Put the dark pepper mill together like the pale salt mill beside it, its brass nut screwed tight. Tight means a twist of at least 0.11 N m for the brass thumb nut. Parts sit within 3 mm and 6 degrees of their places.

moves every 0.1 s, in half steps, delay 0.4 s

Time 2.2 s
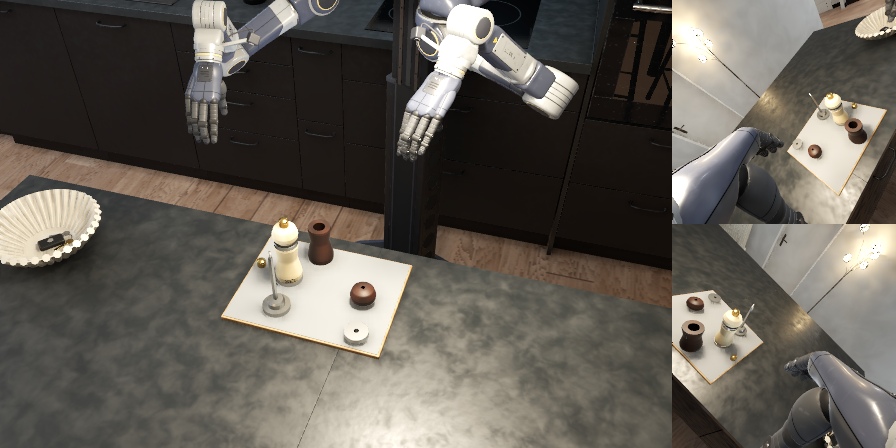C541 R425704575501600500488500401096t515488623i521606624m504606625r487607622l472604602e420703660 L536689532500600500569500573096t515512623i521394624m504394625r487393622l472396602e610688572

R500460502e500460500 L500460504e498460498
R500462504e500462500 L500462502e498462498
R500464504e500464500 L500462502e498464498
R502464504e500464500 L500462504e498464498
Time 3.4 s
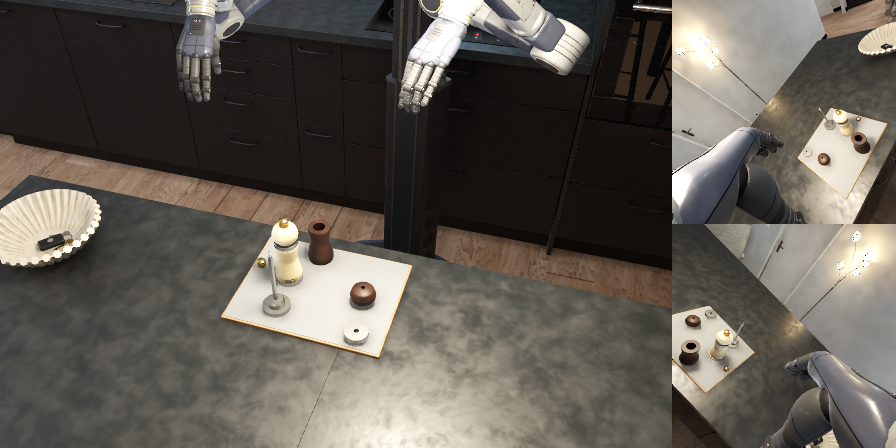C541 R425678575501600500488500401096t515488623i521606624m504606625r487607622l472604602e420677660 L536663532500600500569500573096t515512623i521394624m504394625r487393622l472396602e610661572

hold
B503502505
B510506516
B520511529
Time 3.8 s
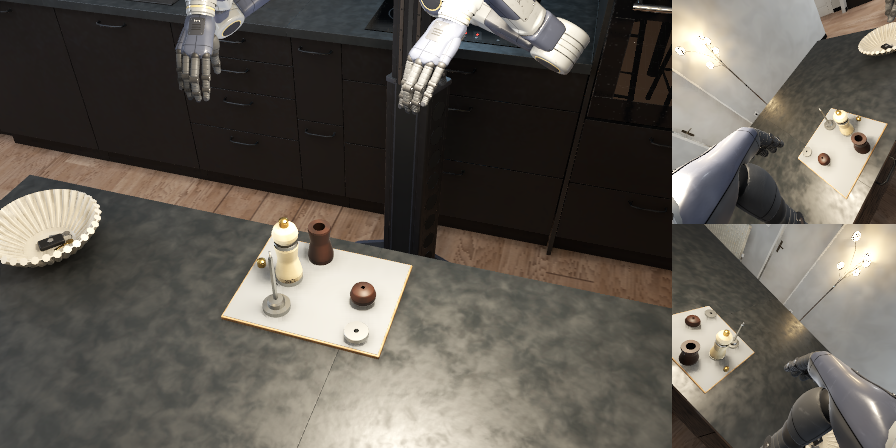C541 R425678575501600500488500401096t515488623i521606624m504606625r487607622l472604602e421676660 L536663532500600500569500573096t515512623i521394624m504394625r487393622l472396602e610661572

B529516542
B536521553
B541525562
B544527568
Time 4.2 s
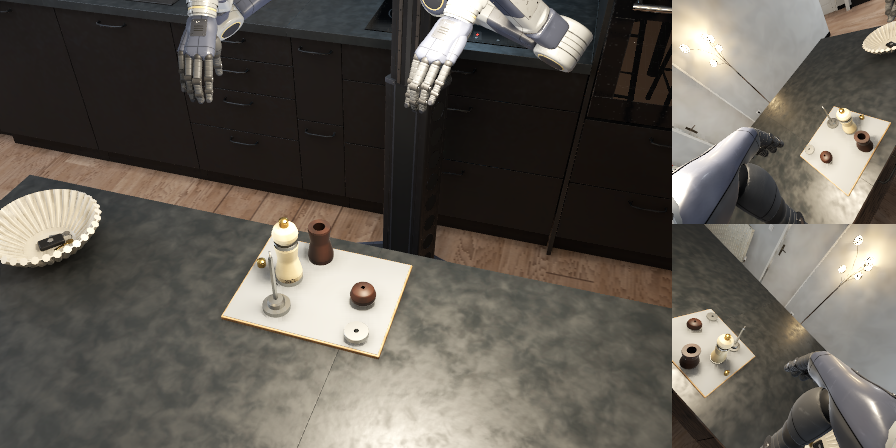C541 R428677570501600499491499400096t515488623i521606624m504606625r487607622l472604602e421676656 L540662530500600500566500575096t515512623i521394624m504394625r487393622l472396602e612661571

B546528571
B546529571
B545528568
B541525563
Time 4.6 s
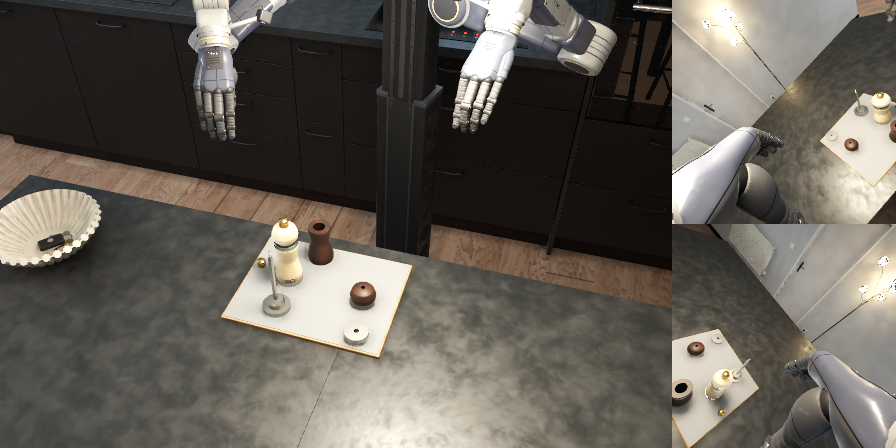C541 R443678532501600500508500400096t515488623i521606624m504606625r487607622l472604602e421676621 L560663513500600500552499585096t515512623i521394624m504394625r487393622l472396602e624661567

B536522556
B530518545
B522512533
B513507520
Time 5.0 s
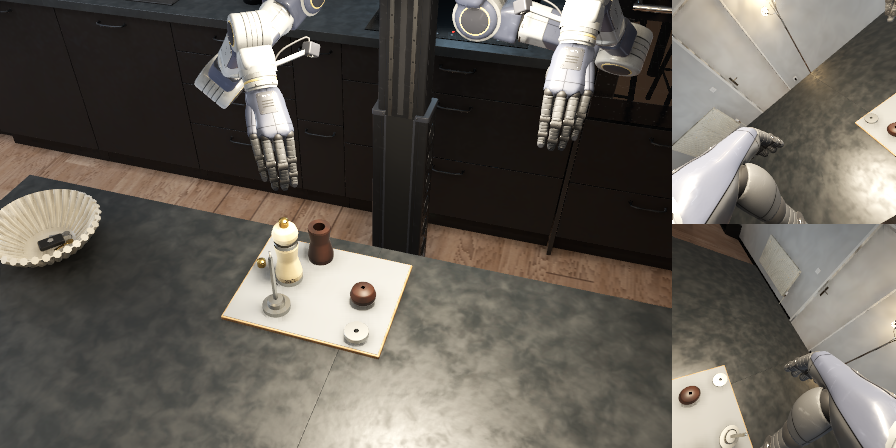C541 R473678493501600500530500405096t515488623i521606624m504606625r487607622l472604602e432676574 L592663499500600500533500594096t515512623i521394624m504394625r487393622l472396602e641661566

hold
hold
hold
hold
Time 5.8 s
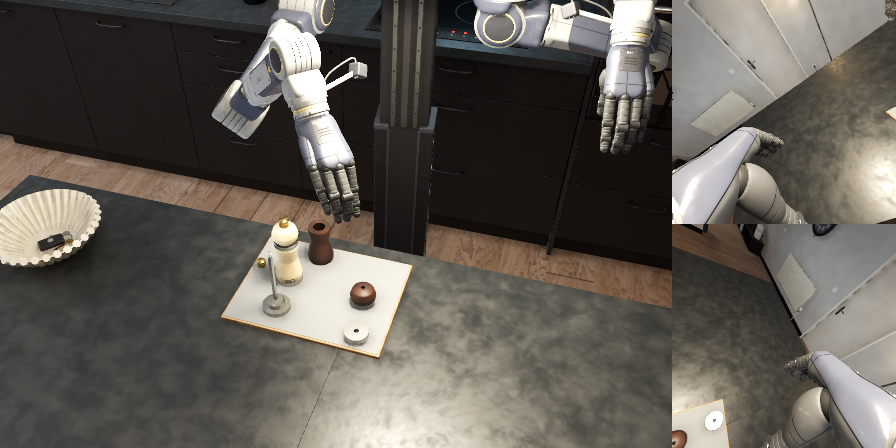C541 R494677474501600500542499409096t515488623i521606624m504606625r487607622l472604602e445676543 L610662496500600500520500598096t515512623i521394624m504394625r487393622l472396602e653661568

hold
hold
hold
Lr500504501
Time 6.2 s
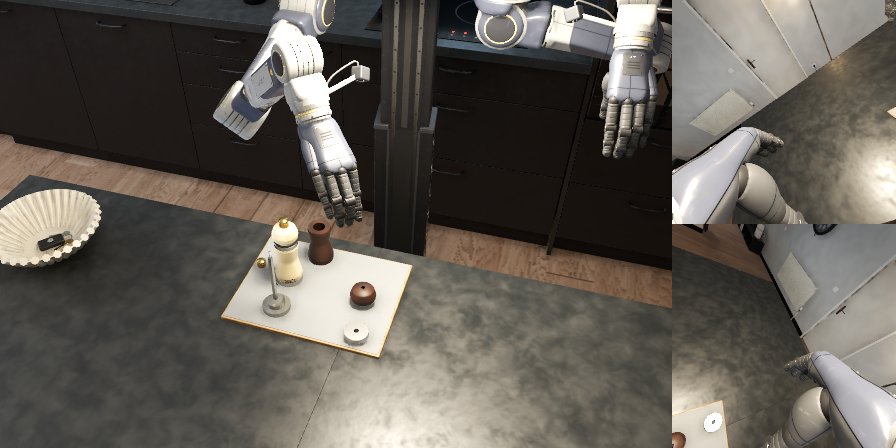C541 R495678472501600500542500409096t515488623i521606624m504606625r487607622l472604602e446676543 L611663494500600501520499598096t515512623i521394624m504394625r487393622l472396602e653661567

Li501500500m501500500r500524499l501512505
Li502500500m502500500r501558481l504543504
Lr502561455l507563481
Li502500500r503540449l506551455
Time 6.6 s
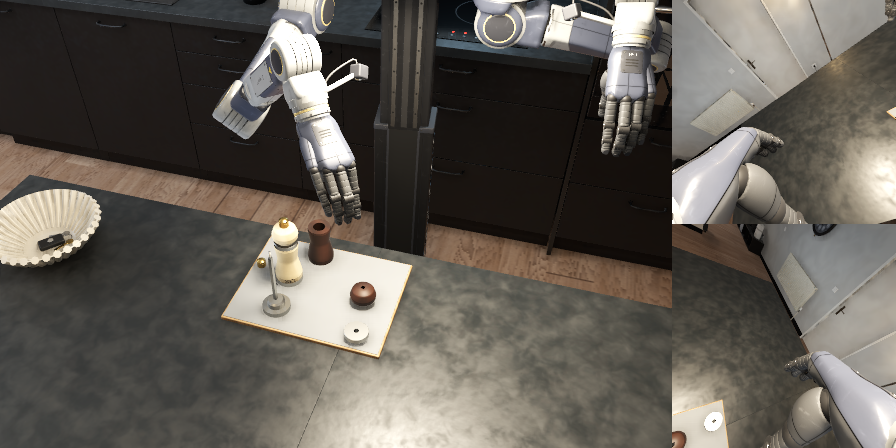C541 R494678473501600500542500409096t515488623i521606624m504606625r487607622l472604602e445676543 L611662495500600500520500598096t515512623i521394624m504394625r487393622l472396602e653661568

Ll503524457
Ll500502476
Ll500500494
Lr500500496l501500496
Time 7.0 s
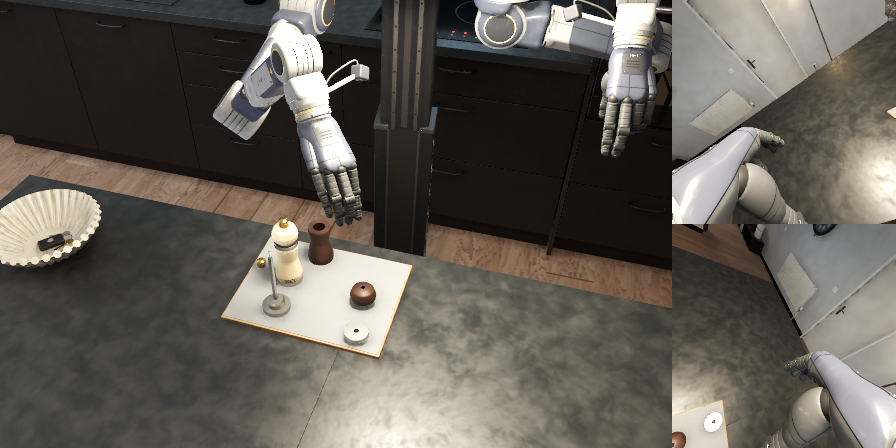C541 R494678473501600500542500409096t515488623i521606624m504606625r487607622l472604602e446676543 L611663494500600500520500598096t515512623i523394624m506394625r489456592l477450598e653661568

Rr500497501
Ri501500500m501500500r500476499l501488505 Lr500500498
Ri502500500m502500500r501442481l504457504
Rr502439455l507437481
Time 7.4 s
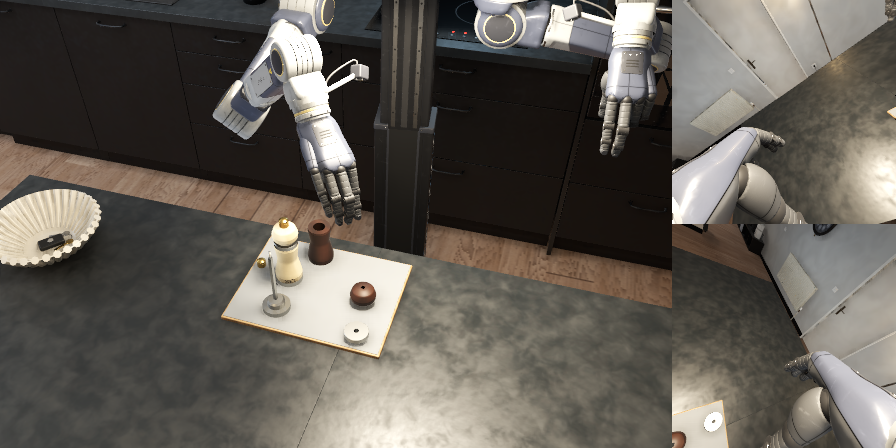C541 R494678473501600500542500409096t515488623i521606624m504606625r487607622l472604602e446676543 L611663494500600500520500598096t515512623i524395624m506394625r490460569l478461563e653661568

Ri502500500r503460449l506448456 Lr500499500
Rl503476456
Rl501498474
Rl500501491
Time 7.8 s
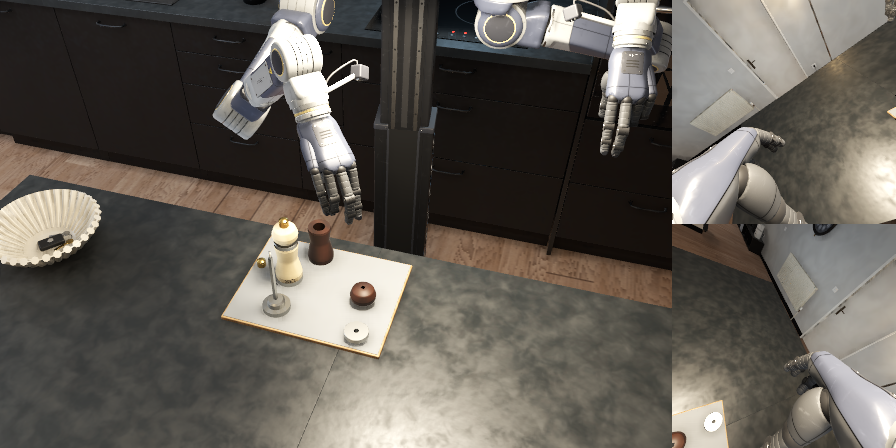C541 R494678473501600500542500409096t515488623i522605624m505606625r487565614l474577609e446676543 L611663494500600500520500598096t515512623i524395624m506394625r490460566l479461560e653661568

R493500505500502498500t500505501i500491501m500494500r500500496l500501497 L494502503t500495501i500509501m500506500
R478508516499508494500t500512501i500485501m500488500l500500498 L477514508502502504500t500488501i500515501m500512500
R461516530497514488500i500486501m500488500 L456526514505506509500i500514500m500512500
R444524541498520482500t500511500i500496500m500489500 L438540520507508513500t500489500i500504500m500511500
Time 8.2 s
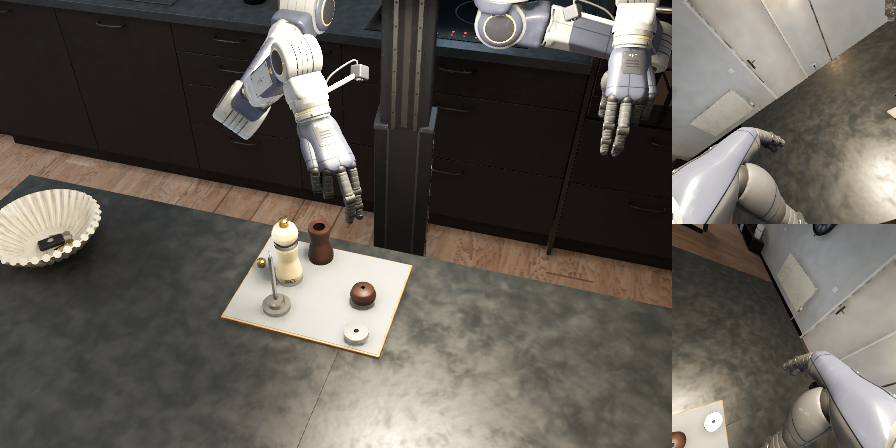C541 R494678473501600500542500409096t515488623i524605624m506606625r490540570l479539562e446676543 L611663494500600500520500598096t515512623i524395624m506394625r490460566l479461560e653661568

R433532548498524480500i500497500m500495500 L425550523507510515500i500502500m500505500
R429534551496524480500t500502500i500500499m501500500 L420554522509512515500t500497500i500502500m500501500e487542489
R431534552496524478500t500508501i500495500m500497500r500501499l500500499 L422556523509510515500t500494501i500505500m500502500r500500499l500499499e485540491
R431534552498526478500t500501500i500499500m500498500r500501500l501500500 L423556523509510515500t500499500i500501500e481546488
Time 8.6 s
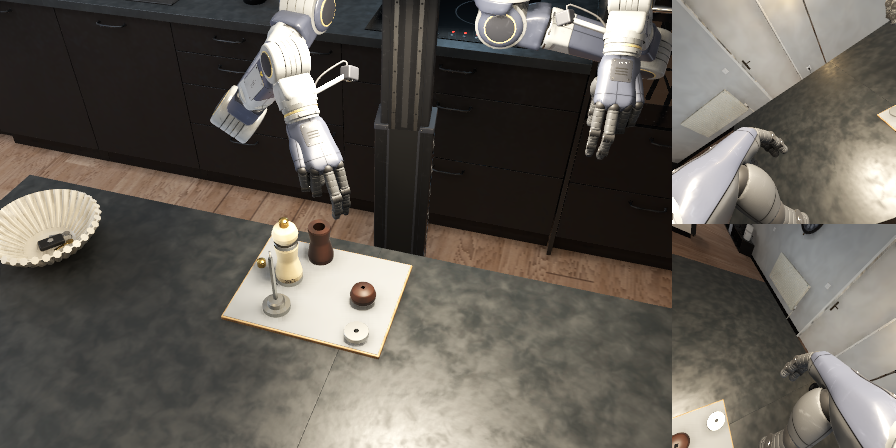C541 R489680477507600498535496406079t515499624i524591626m506595625r490540566l479539560e443681547 L605667496495600503523498597079t515501624i524410625m506405625r490460566l479461560e653663567

R433534552498526480500 L422556523508510517500e477550488
R433534552498526480500l500500501 L422558521508510517500e475550490
R431536552498526478500i500501500 L422556523509510515500r500500501
R431536552496526478500 L422556523507510515500l500501501
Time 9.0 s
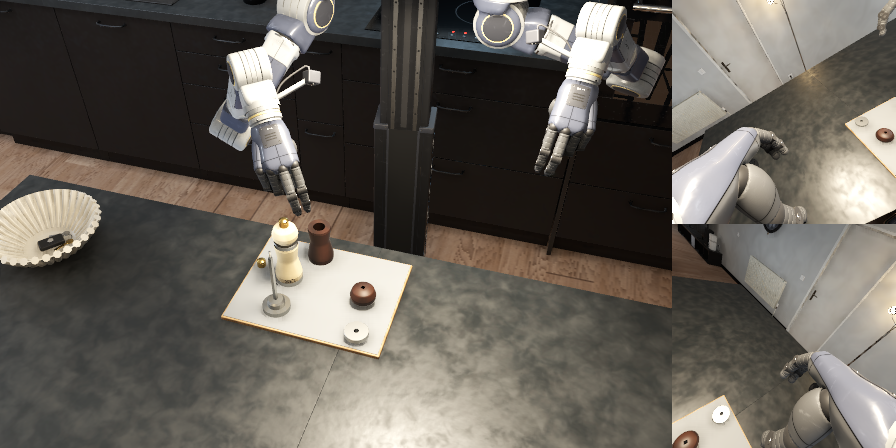C541 R474688487524597492514489402069t515506625i524589625m506591625r490540566l479539559e438697563 L587680501484598510531495595069t515495625i524412625m506409625r490460566l479461559e650673565

R433536552496524478500 L424556521506510517500
R433536552498524480500 L423556523508512517500
R433536552498526480500 L424558521509510515500e464546501
R433534552496526478500 L422558521507510515500e464542503
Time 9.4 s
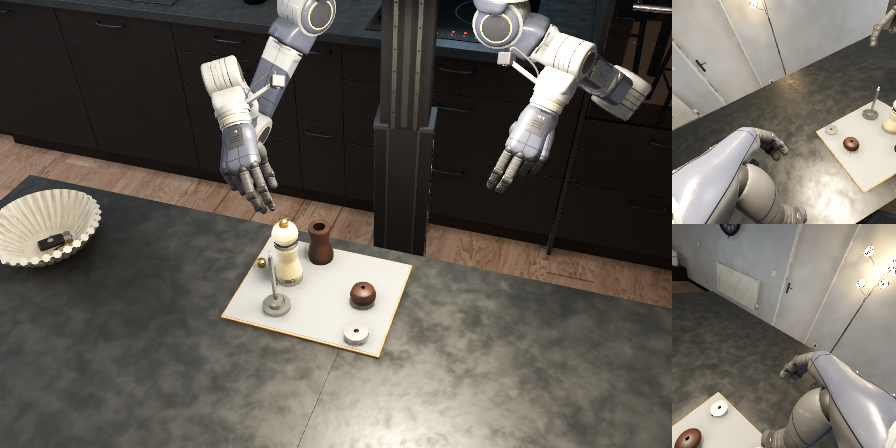C541 R459696498537591484492486401070t515504624i524589625m506590625r490541566l479539560e441710580 L569693505474595518539493592070t515496624i524411625m506411625r490460566l479460559e644684562

R433534552496526478500 L422556521507510515500e461544504
R435536552498526478500 L424556521508510517500e457546506
R435536552498524478500 L424558521508510517500e457544510
R433536552498524480500 L424558521507510515500e457538508
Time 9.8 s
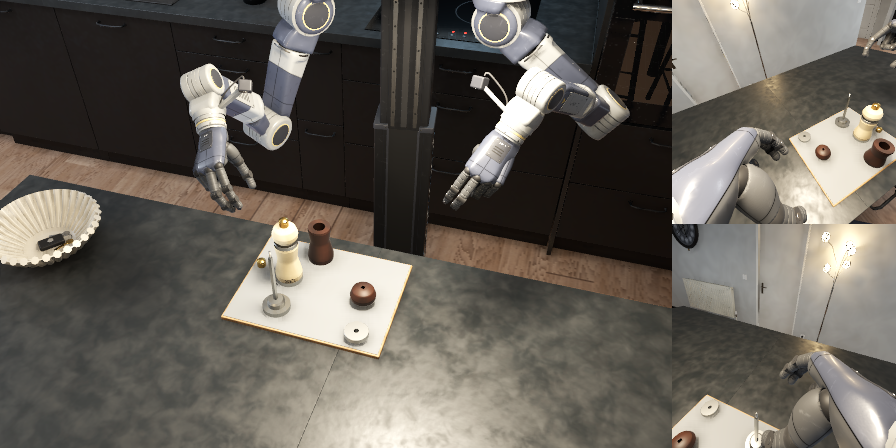C541 R444703509548583473470486406070t515504624i524589625m506590625r490541566l478539560e451719594 L551706510465589527548492587070t515496624i524411625m506411625r490460566l479461560e636696562

R435536552496526480500 L422558521507510515500e457534508
R437536552496526480500 L422558523508510517500e455532508
R443532547498522480500 L424558521508510517500e455530506
R456524536498518484500 L424558521507510515500e456526502
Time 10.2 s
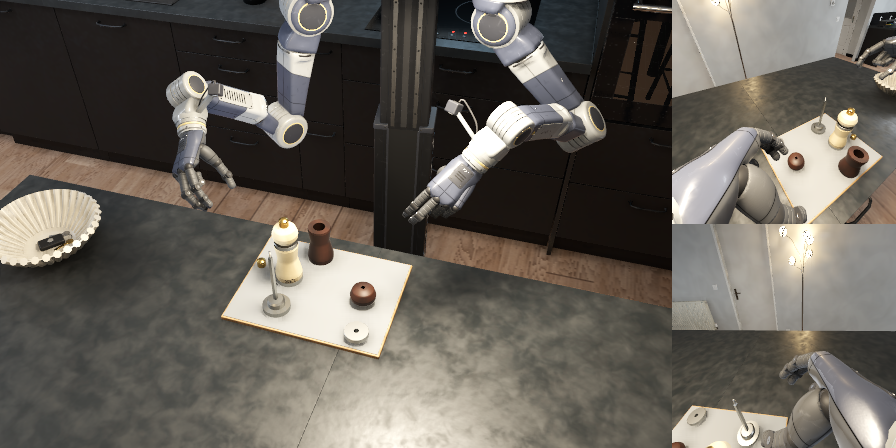C541 R430711519555573460450491414070t515504624i524589625m506590625r490541566l478539560e460723602 L533719515457583536556493583070t515496624i524411625m506411625r490460566l479461560e627706563

R471518525499512490500 L424558521507508515500e454524498
R487508513500506496500 L424558521508508517500e454520496
R498500504 L426556519508510517500
L430554519507508515500
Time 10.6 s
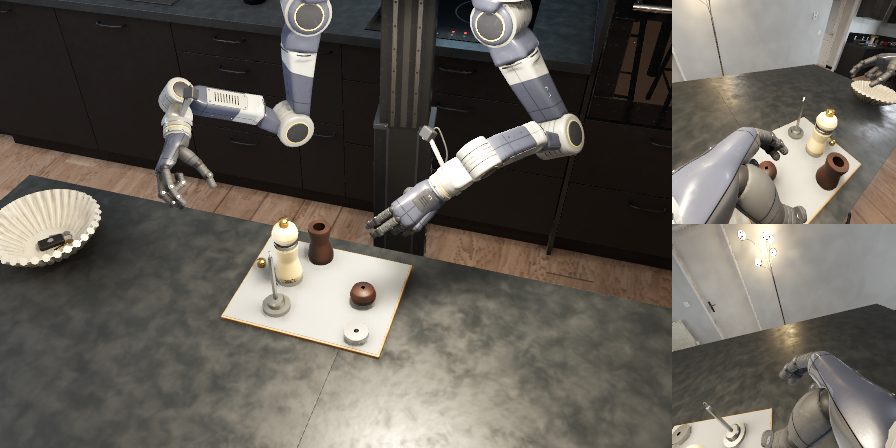C541 R416718529558563448434498425070t515504624i524589625m506590625r490541566l478539560e465724604 L515732519451574545563495577070t515496624i524411625m506411625r490460566l479461560e617713564

L438550522505506511500
L454540524501502506500
L474528522500500504500
L491512511
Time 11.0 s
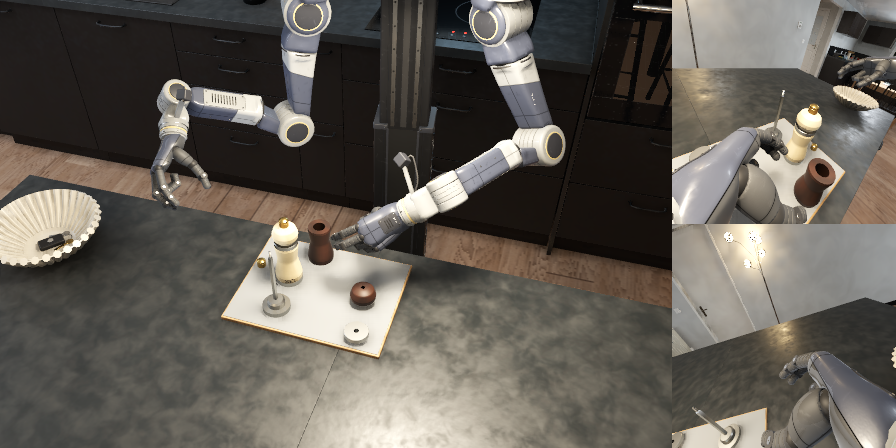C541 R413720531557561446431500428070t515504624i524589625m506590625r490541566l478539560e465724605 L497744524447565554570498571070t515496624i524411625m506411625r490460566l479461560e607717563

R504498502
L502498500
hold
hold
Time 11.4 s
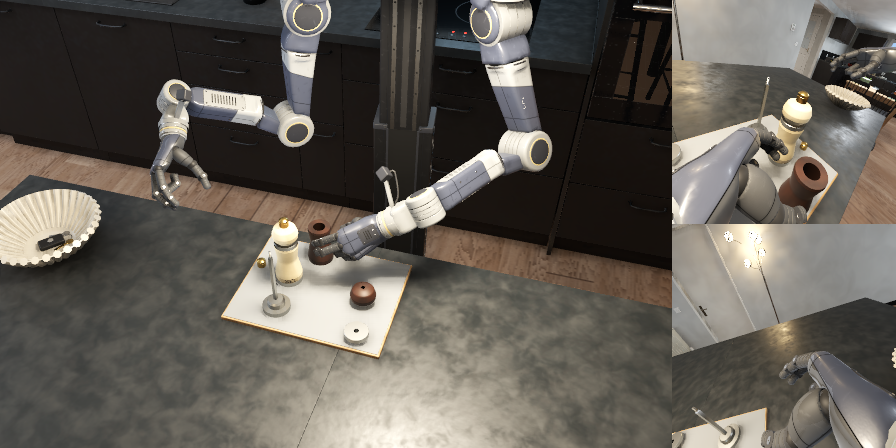C541 R413720531557561446431500428070t515504624i524589625m506590625r490541566l478539560e465724605 L488753529445562557572500570070t515496624i524411625m506411625r490460567l479461560e599719562

hold
L504496502
R504496504
hold
hold
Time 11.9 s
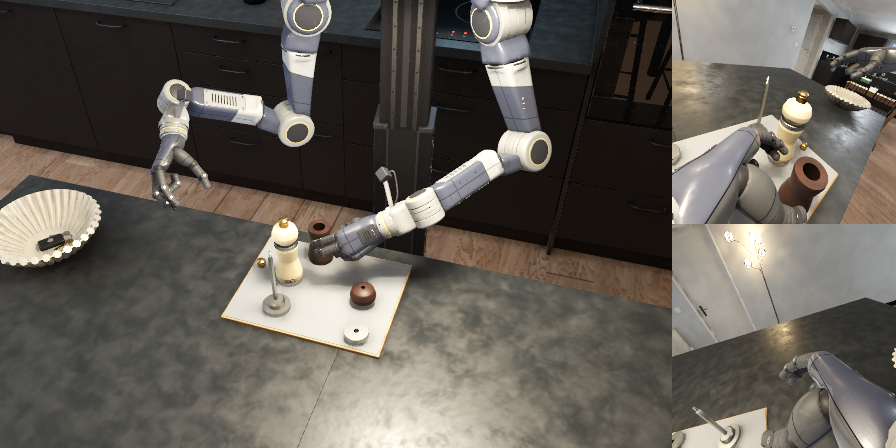C541 R413720531557561446431500428070t515504624i524589625m506590625r490541566l478539560e465724605 L488753529445562556571500570070t515496624i524411625m506411625r490460567l479461560e599719563

L490514517
L477526532t500495500i500504500m500504500
L475528534t500494500i500505500m500505500
L481524526t500494500i500505500
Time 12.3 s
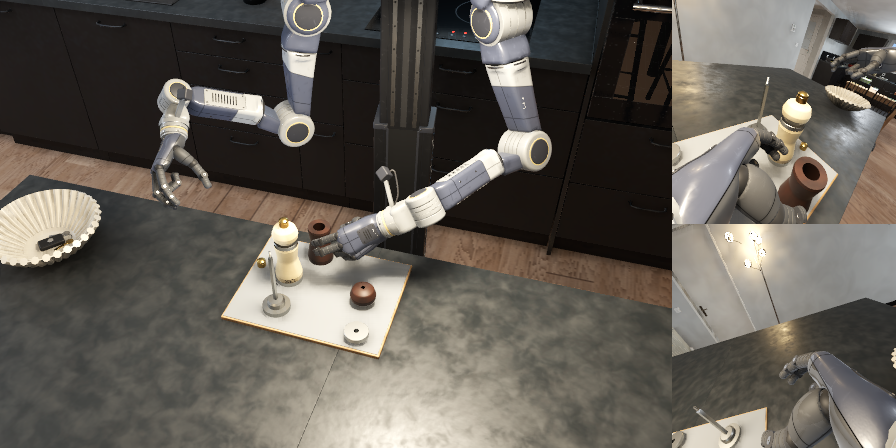C541 R413720532557561446431500428070t515504624i524589625m506590625r490541566l478539560e465724605 L488752529445562556571500570070t515496624i524411625m506411625r490460567l479461560e599719563

L491514515t500495500i500505500m501505500e496502498
Lt500493500r500500499l500499499
L502498502t500498500i500502500
Lt500494500i500503500m500503500
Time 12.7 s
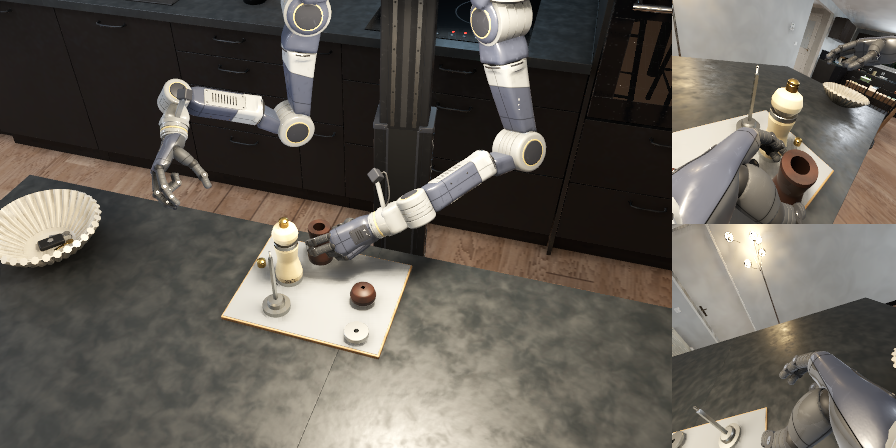C541 R413720532557561446431500428070t515504624i524589625m506590625r490541566l478539560e465724605 L483758535445562556572500570062t515491624i524415625m506414625r490460567l479461560e597721565

Lt500498500i500503500m500503500
Lt500496500i500505500m500505500l500500501
Lt500496500i500505500m500505500
Li500505500m500505500
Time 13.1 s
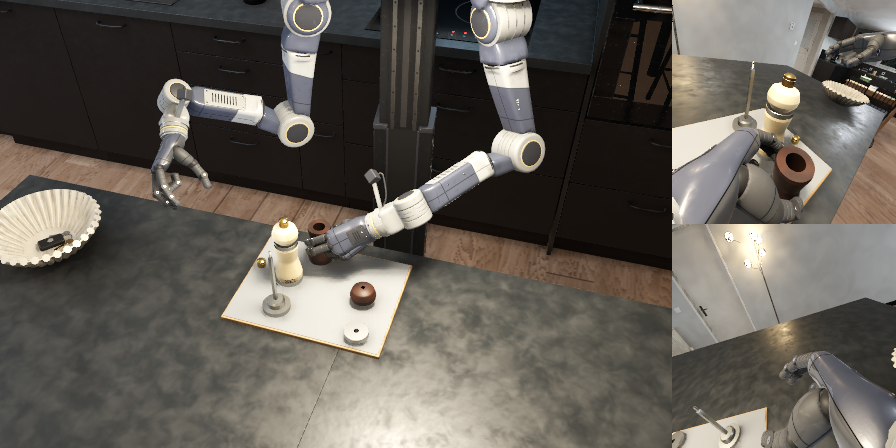C541 R413720531557561446431500428070t515504624i524589625m506590625r490541566l478539560e465724605 L482759536445562556571500570053t515486624i524419625m507418625r490460566l479461559e596721565

Lt499500500i500501500m500501500
Lt500489498i499505499m499505498r500500499l500500499
Lt501478495i499510498m499510497r500500497l501500497
L504496500t502471493i499514498m499513496
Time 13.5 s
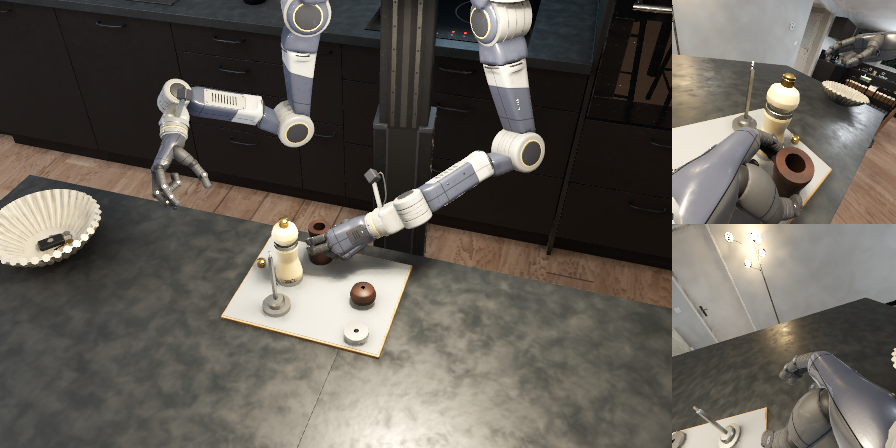C541 R413720532557561446431500428070t515504624i524589625m506590625r490541566l478539560e465724605 L482759536445562556571500570044t515483624i524424626m507423626r490460566l478461560e596721565

L504476500500498500500i499513497r500500497
L504454496500496500500t503472493i499515497m500515496r500500497l501500498
L508438479500494500500l500500498
L512428457500492500500r499500497l500500498
L515428445500490500500r499500497l500500498e514482457
L518430439500488500500e514478455
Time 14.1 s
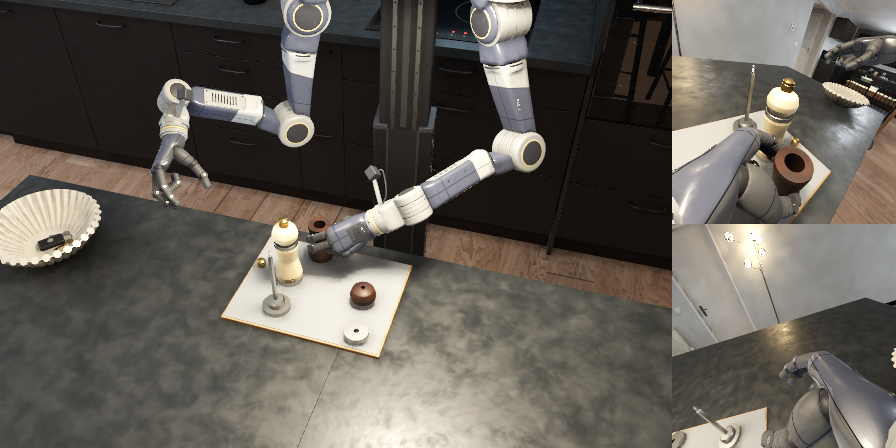C541 R413720531557561446431500428070t515504624i524589625m506590625r490541566l478539560e465724605 L482755535444562556571500571041t515481624i524425625m506424625r491460562l479461557e597721565

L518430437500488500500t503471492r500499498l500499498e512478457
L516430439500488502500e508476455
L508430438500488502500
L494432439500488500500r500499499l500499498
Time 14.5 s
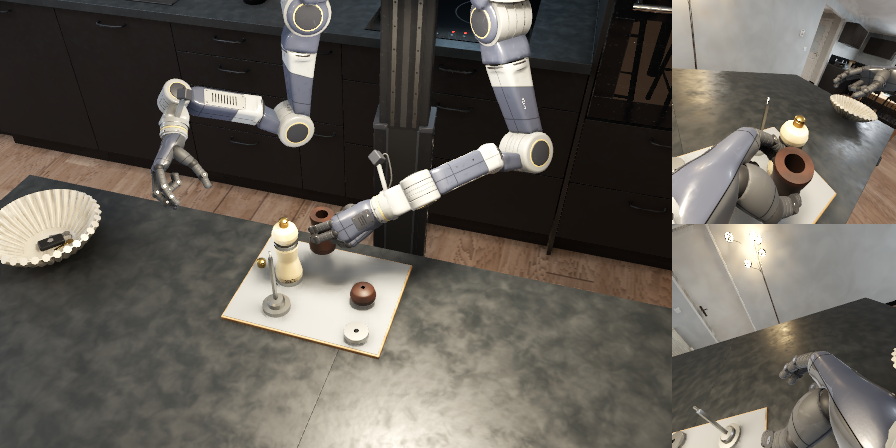C541 R413720531557561446431500428070t515504624i524589625m506590625r490541566l478539560e465724605 L485740525441562552566500575041t515481624i524425625m506425625r490460559l479460554e599719560

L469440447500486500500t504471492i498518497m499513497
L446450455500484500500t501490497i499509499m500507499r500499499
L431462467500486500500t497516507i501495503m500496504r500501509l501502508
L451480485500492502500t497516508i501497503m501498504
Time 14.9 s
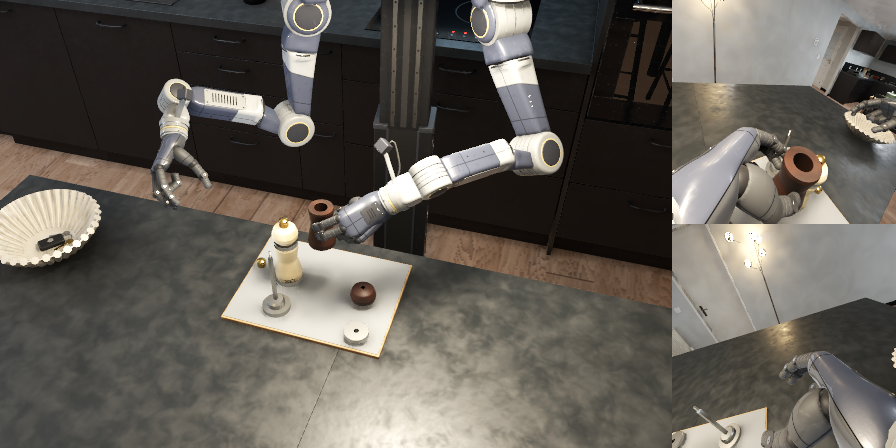C541 R414720531557561446431500428070t515504624i524589625m506590625r490541566l478539560e465724605 L487725510436562546558500581017t516466621i523433624m506434623r490459558l478459553e601713549

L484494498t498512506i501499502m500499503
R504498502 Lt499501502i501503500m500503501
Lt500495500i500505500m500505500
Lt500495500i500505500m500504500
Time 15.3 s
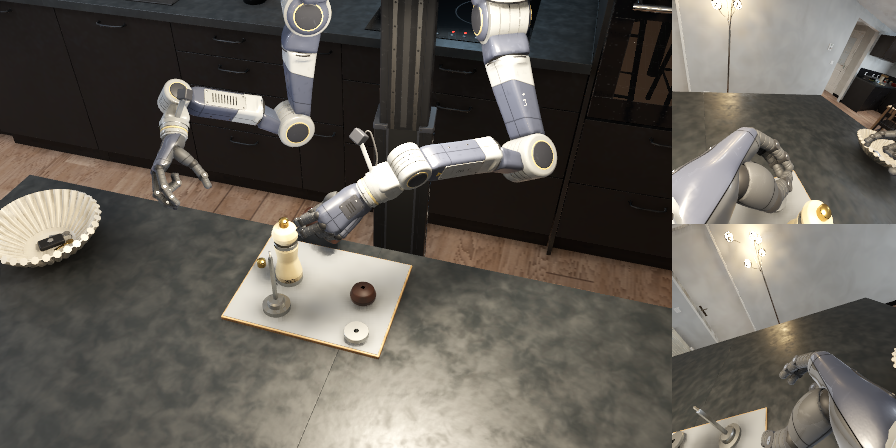C541 R413720531557562446431500428070t515504624i524589625m506590625r490541566l478539560e465724605 L474715501432562540550499586004t517458621i523439624m506439623r490460561l479460555e593706536

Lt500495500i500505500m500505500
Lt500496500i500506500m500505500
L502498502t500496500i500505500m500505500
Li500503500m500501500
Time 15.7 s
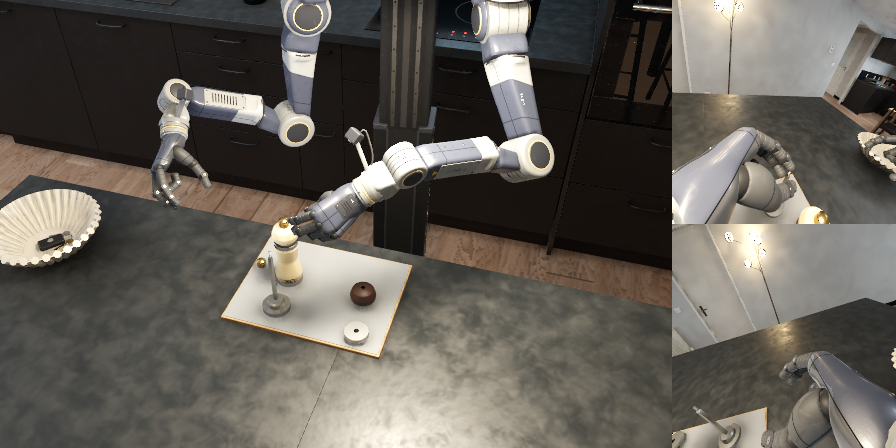C541 R414720532557561446431500428070t515504624i524589625m506590625r490541566l478539560e465724605 L474715501431561539550500587007t515464624i524441625m506442625r490460566l479461559e591706535

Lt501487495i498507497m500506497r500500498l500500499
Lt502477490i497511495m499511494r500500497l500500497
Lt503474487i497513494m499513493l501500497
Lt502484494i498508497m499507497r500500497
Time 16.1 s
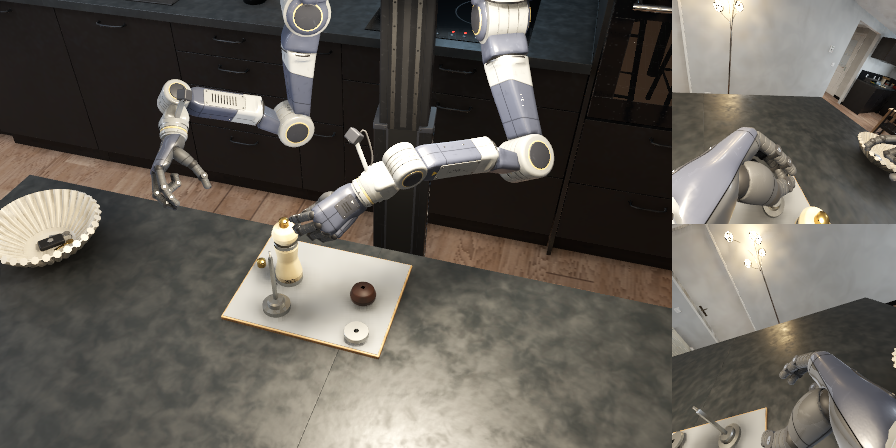C541 R413720531557561446431500428070t515504624i524589625m506590625r490541566l478539560e465724605 L474715501432561539550500587000t515459624i524447626m506447625r490460566l479461559e591706535

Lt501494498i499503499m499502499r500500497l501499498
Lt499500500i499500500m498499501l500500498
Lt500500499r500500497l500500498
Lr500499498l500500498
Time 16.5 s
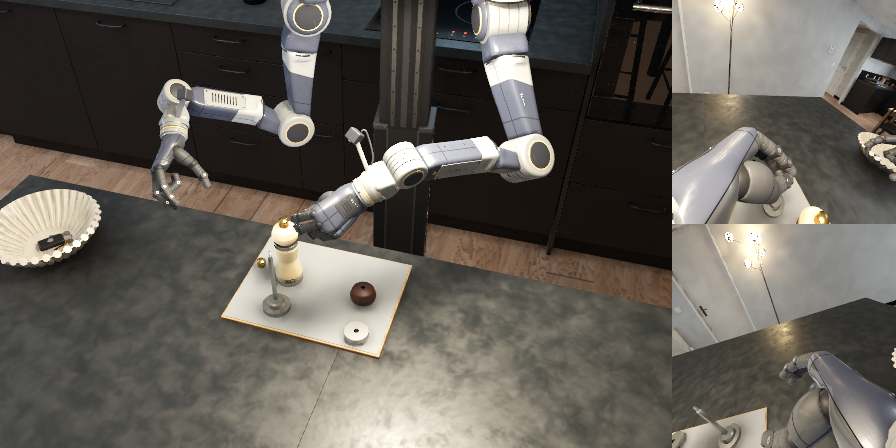C541 R413720531557561446431500428070t515504624i524589625m506590625r490541566l478539560e465724605 L474715501432561539549500587000t516454623i525449625m507450624r490460563l479461557e591706535

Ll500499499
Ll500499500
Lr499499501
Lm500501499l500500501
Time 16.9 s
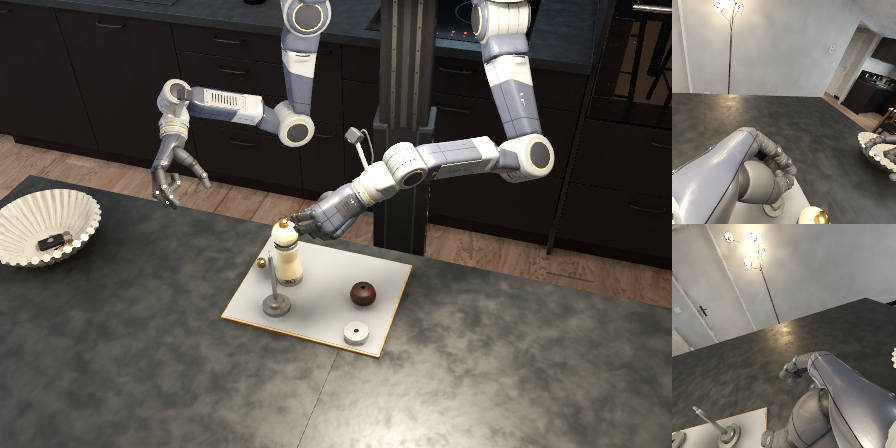C541 R413720531557561446431500428070t515504624i524589625m506590625r490541566l478539560e465724605 L474715501432562539550500587000t515456623i524448625m506448625r490460560l479460554e591706535

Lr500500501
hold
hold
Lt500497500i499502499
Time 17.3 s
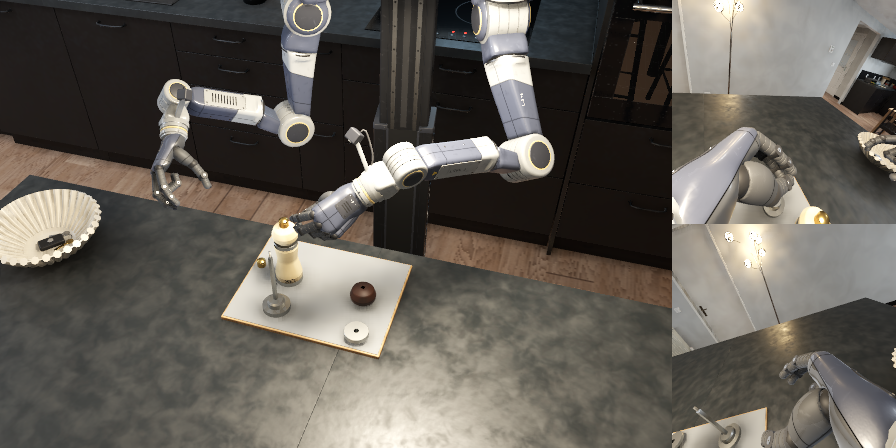C541 R413720531557561446431500428070t515504624i524589625m506590625r490541566l478539560e465724605 L474715501432561539550500587000t515457623i524448625m506448625r490459560l479459554e591706535

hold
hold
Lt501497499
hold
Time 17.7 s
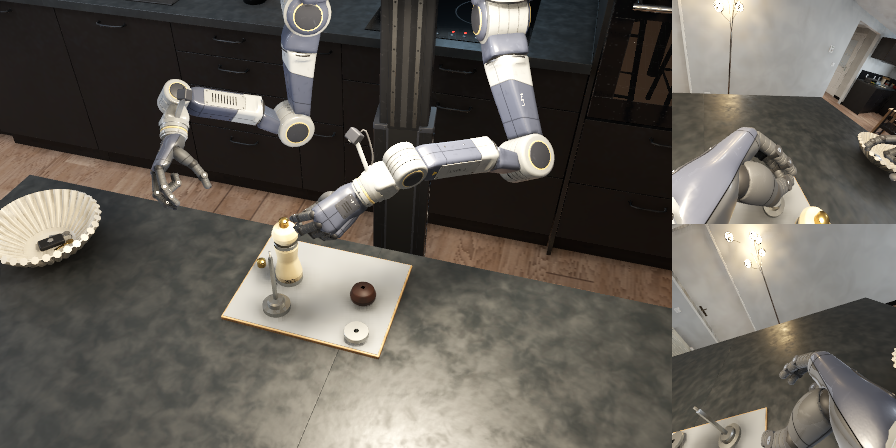C541 R413720531557561446431500428070t515504624i524589625m506590625r490541566l478539560e465724605 L474715501432561539550500587000t515457623i524448625m506449624r490459560l478460555e591706535

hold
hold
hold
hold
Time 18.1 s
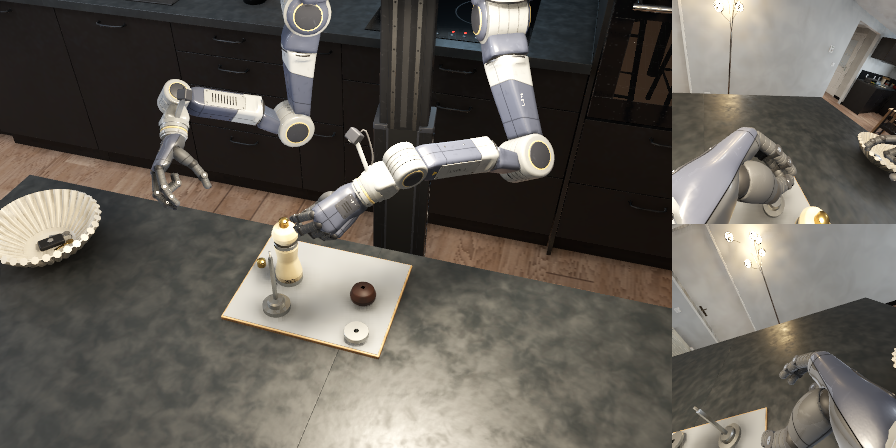C541 R413720531557561446431500428070t515504624i524589625m506590625r490541566l478539560e465724605 L474715501432561539550500587000t515456624i524448625m506448625r490459560l478460555e591706535

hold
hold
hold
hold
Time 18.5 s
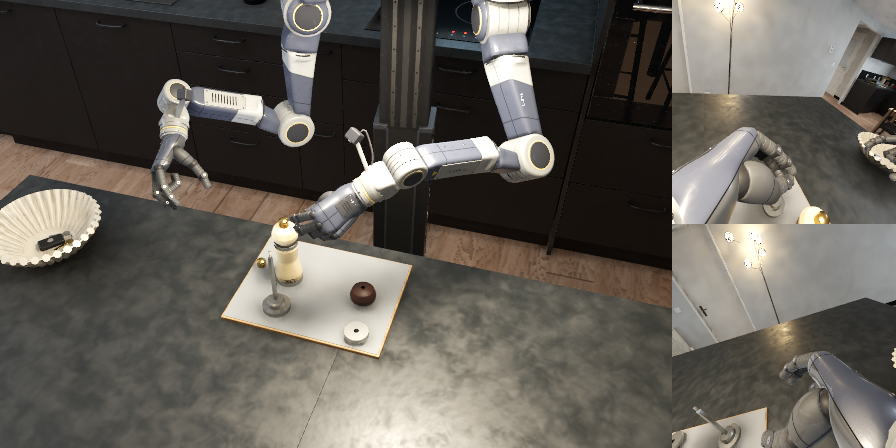C541 R413720531557561446431500428070t515504624i524589625m506590625r490541566l478539560e465724605 L474715501432561539550500587000t515456624i524448625m506448625r490459560l478460555e591706535

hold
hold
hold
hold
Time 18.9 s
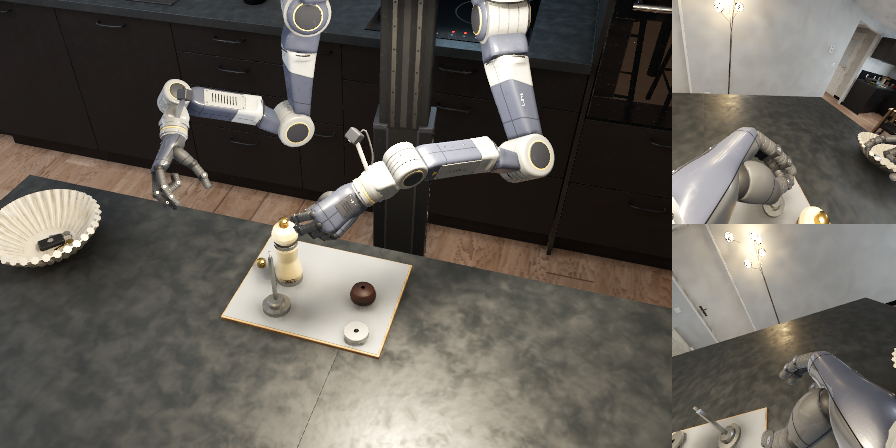C541 R413720531557561446431500428070t515504624i524589625m506590625r490541566l478539560e465724605 L474715501432561539550500587000t515456624i524448625m506448625r490459560l478460555e591706535

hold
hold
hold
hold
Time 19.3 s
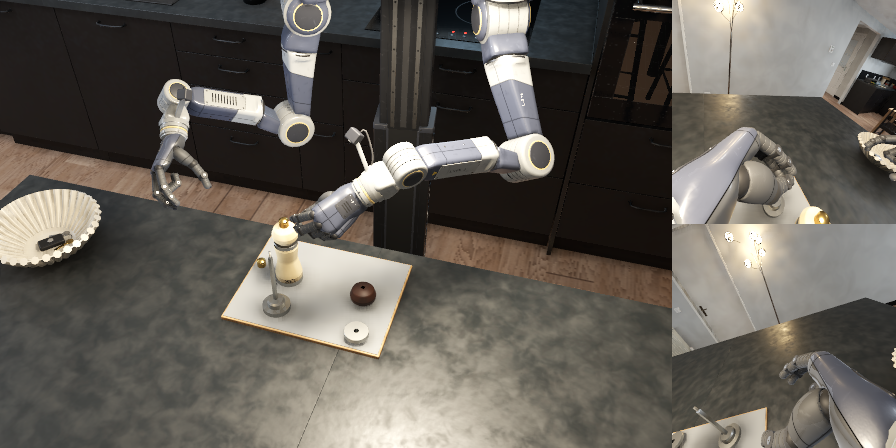C541 R413720531557561446431500428070t515504624i524589625m506590625r490541566l478539560e465724605 L474715501432561539550500587000t515456624i524448625m506448625r490459560l478460555e591706535

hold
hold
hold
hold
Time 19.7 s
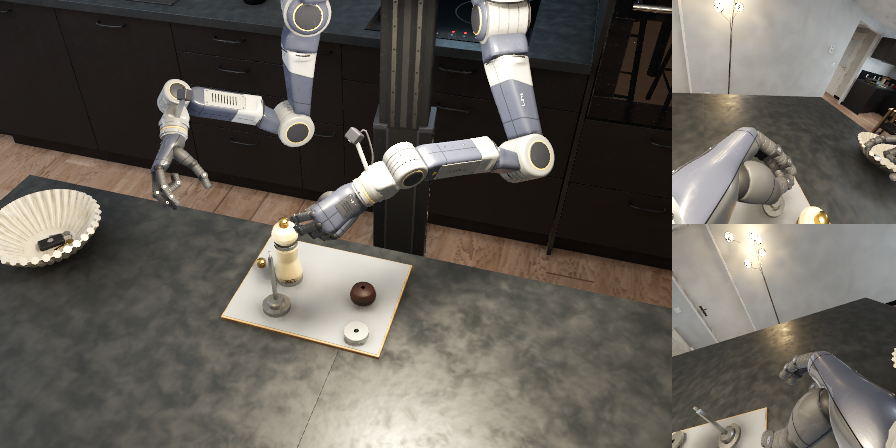C541 R413720531557561446431500428070t515504624i524589625m506590625r490541566l478539560e465724605 L474715501432561539550500587000t515456624i524448625m506448625r490459560l478460555e591706535

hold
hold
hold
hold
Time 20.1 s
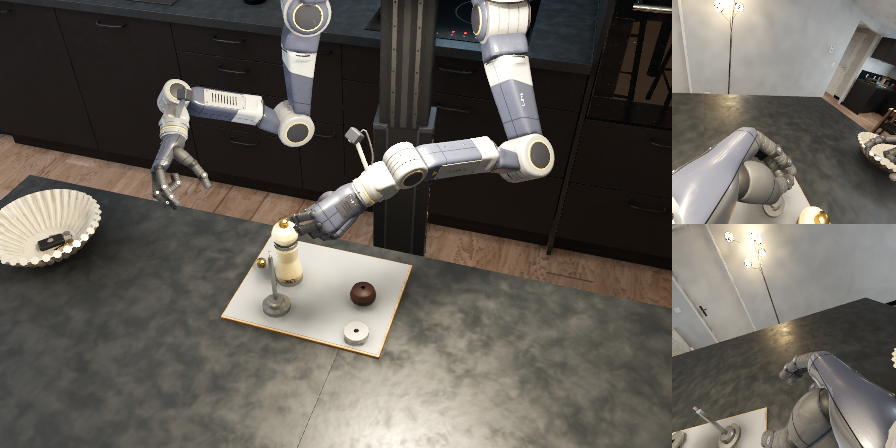C541 R413720531557561446431500428070t515504624i524589625m506590625r490541566l478539560e465724605 L474715501432561539550500587000t515456624i524448625m506448625r490459560l478460555e591706535

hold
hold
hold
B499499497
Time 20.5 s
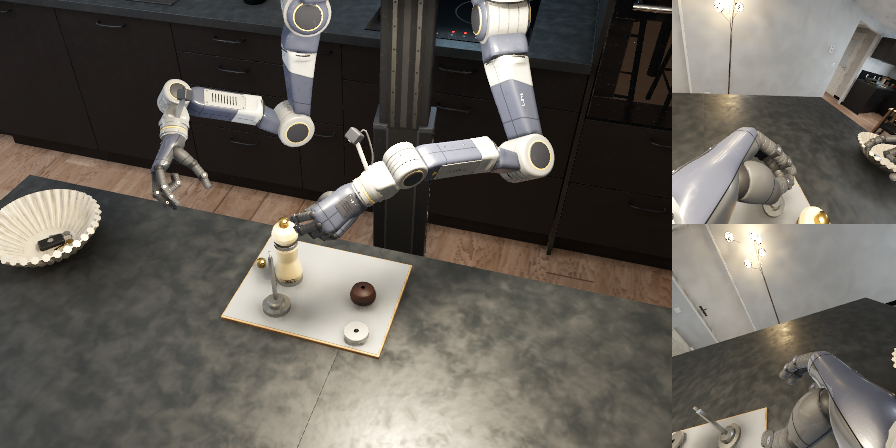C541 R413720531557561446431500428070t515504624i524589625m506590625r490541566l478539560e465724605 L474715501432561539550500587000t515456624i524448625m506448625r490459560l478460555e591706535

B498497490
B496494482
B495491474
B493489466
B491487459
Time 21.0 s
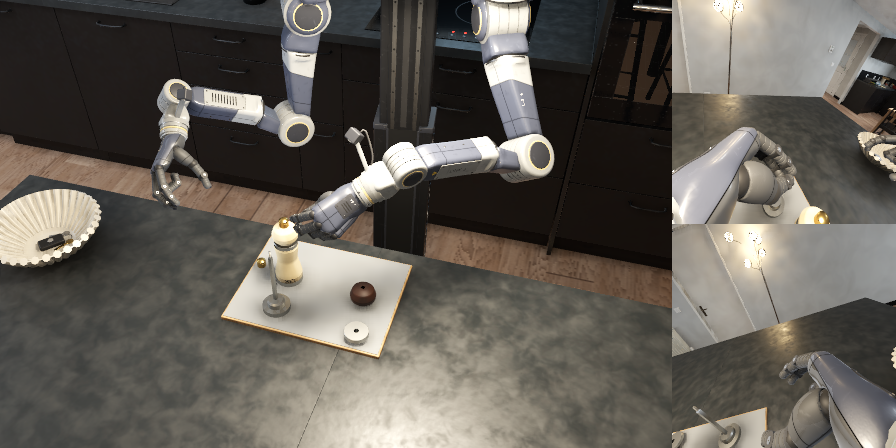C541 R413720532557562446431500428070t515504624i524589625m506590625r490541566l478539560e465724605 L473715501432561539550500587000t515456624i524448625m506448625r490459560l478460555e591706535

B489485452
B488483446
B487481440
B486479435
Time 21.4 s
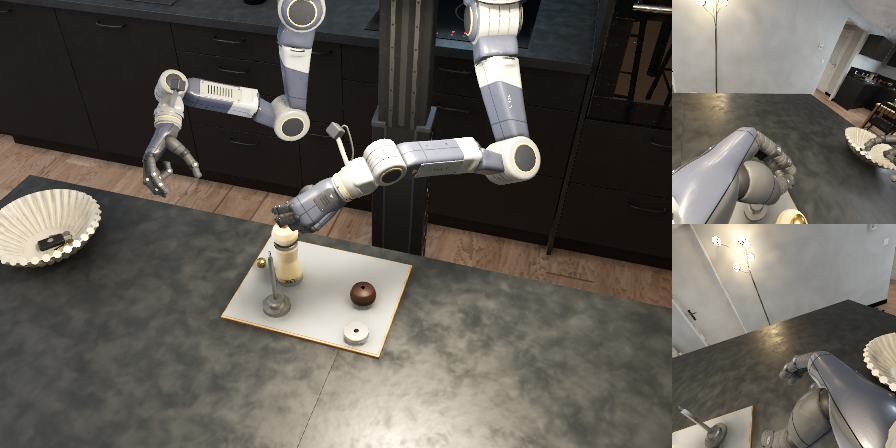C541 R404720544553562441425500433070t515504624i524589625m506590625r490541566l478539560e462724613 L462715509435561545556500583000t515456624i524448625m506448625r490459560l478460555e582706534

B484478430
B483477427
B483476424
B482476421
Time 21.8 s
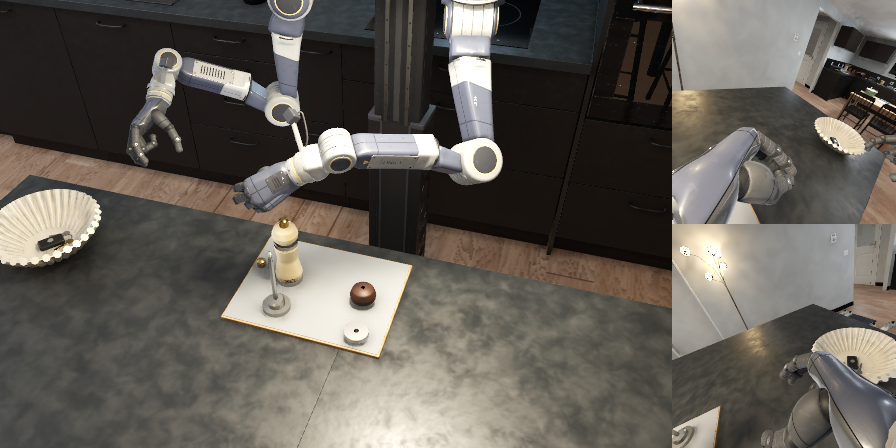C541 R388720574542562433415500447070t515504624i524589625m506590625r490541566l478539560e457724632 L439715529443561555569500572000t515456624i524448625m506448625r490459560l478460555e561706534

B481475420
B482475420
B482475420
B482476420
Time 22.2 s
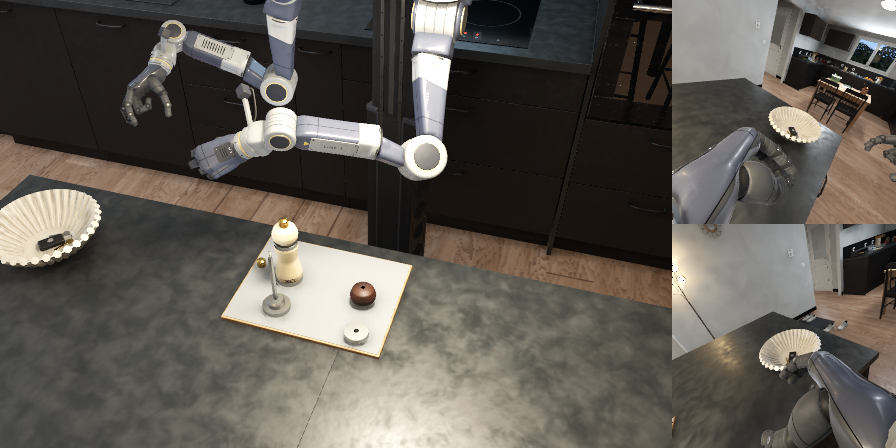C541 R374720617526561426406500467070t515504624i524589625m506590625r490541566l478539560e454724659 L414715562457562566584500555000t515456624i524448625m506448625r490459560l478460555e534706539

B482476422
B483477426
B484478430
B485479433
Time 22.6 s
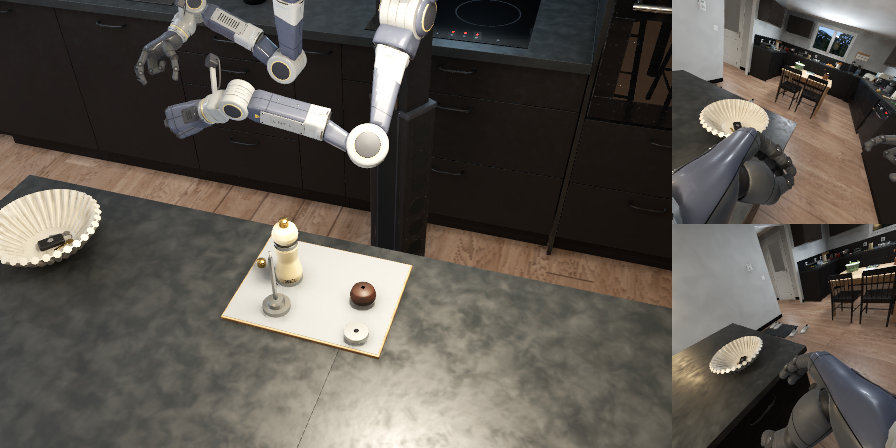C541 R371720667507561421400500491070t515504624i524589625m506590625r490541566l478539560e459724688 L396715604475562575595500532000t515456624i524448625m506448625r490459560l478460555e507706552

B487480438
B488482444
B489484450
B490486456
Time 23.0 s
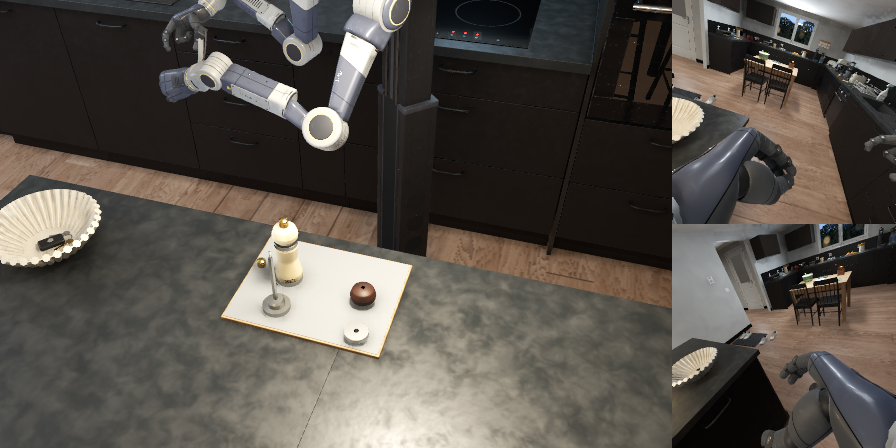C541 R380720713489561422401500515070t515504624i524589625m506590625r490541566l478539560e470724713 L389715646493562578600500509000t515456624i524448625m506448625r490459560l478460555e485706570

B492489464
B494491471
B496493479
B498496487
